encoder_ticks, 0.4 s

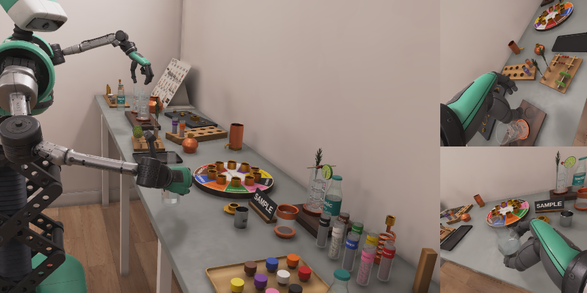R joints 0 66 12 68 130 -71 -21, 451 -488 93, 1 81 -58, 100 -1 1, 49, tips 14 14 124, 24 77 125, 6 78 125, -10 40 63, -21 39 57. L joints 72 76 -46 97 97 -74 -17, 520 357 247, 0 -1 -100, -82 57 0, 40, tips 15 -19 124, 24 -75 125, 6 -75 125, -10 -40 66, -21 -39 60. Torso joints 238. Base. Camera 140 -1578 568, 37 88 -30, 93 -36 7
2048,2795,2184,2817,3522,1237,1812,49,14,14,124,24,77,125,6,78,125,-10,40,63,-21,39,57,2868,2913,1519,3152,3152,1209,1860,40,15,-19,124,24,-75,125,6,-75,125,-10,-40,66,-21,-39,60,238,0,0,2048

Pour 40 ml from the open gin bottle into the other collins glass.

1944,2820,2263,3038,3453,1449,1903,34,18,44,117,23,63,123,6,61,121,-10,40,59,-21,39,54,2867,2913,1519,3152,3152,1211,1859,40,15,-19,124,24,-74,125,6,-74,125,-10,-40,66,-20,-39,59,239,0,0,2048
